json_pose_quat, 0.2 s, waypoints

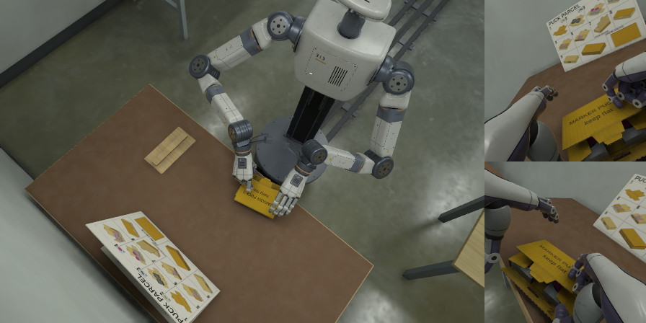R 528 -73 47, -7 34 -94, 95 31 4, 28, tips 16 17 107, 16 77 107, 6 43 74, -10 40 66, -21 39 60. L 546 39 75, 22 -17 -96, -97 -5 -22, 96, tips 14 36 106, 21 -129 107, 4 -130 108, -13 -130 105, -31 -123 86. Base. Camera 1004 29 1360, -37 -12 -92, -46 88 7
{"right": {"position": [0.528, -0.073, 0.047], "rotation": [0.130, -0.578, -0.797, -0.117], "gripper": 0.028, "thumb": [0.016, 0.017, 0.107], "index": [0.016, 0.077, 0.107], "middle": [0.006, 0.043, 0.074], "ring": [-0.010, 0.040, 0.066], "little": [-0.021, 0.039, 0.060]}, "left": {"position": [0.546, 0.039, 0.075], "rotation": [0.017, -0.710, 0.690, -0.141], "gripper": 0.096, "thumb": [0.014, 0.036, 0.106], "index": [0.021, -0.129, 0.107], "middle": [0.004, -0.130, 0.108], "ring": [-0.013, -0.130, 0.105], "little": [-0.031, -0.123, 0.086]}, "base": [0.000, 0.000, 0.000]}

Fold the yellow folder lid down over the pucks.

{"right": {"position": [0.528, -0.073, 0.046], "rotation": [0.131, -0.578, -0.797, -0.116], "index": [0.016, 0.077, 0.108], "middle": [0.006, 0.043, 0.075], "ring": [-0.010, 0.040, 0.067], "little": [-0.022, 0.039, 0.060]}, "left": {"position": [0.546, 0.037, 0.068], "rotation": [0.028, -0.706, 0.691, -0.152], "thumb": [0.015, 0.031, 0.110], "index": [0.021, -0.126, 0.110], "middle": [0.004, -0.129, 0.110], "ring": [-0.012, -0.127, 0.108], "little": [-0.030, -0.122, 0.087]}}
